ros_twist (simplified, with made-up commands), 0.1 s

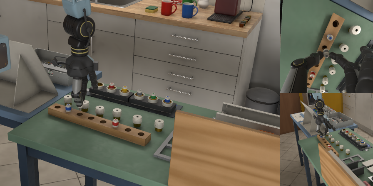R 616 38 94, 4 2 -100, 91 41 4, 17, tips 0 -21 176, 30 109 168, 0 19 178, -30 107 171. Camera -410 -792 742, 79 45 -43, 51 -86 5

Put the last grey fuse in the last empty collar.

twist: {linear: {x: 0.199, y: 0.074, z: 0.022}, angular: {x: 0.01, y: -0.01, z: -0.15}}
gripper: {position: 0.002}
thumb: {thumb_x: 0.000, thumb_y: 0.000, thumb_z: 0.000}
index: {index_x: 0.000, index_y: -0.028, index_z: 0.017}
middle: {middle_x: 0.000, middle_y: 0.000, middle_z: 0.000}
ring: {ring_x: 0.000, ring_y: 0.000, ring_z: 0.000}
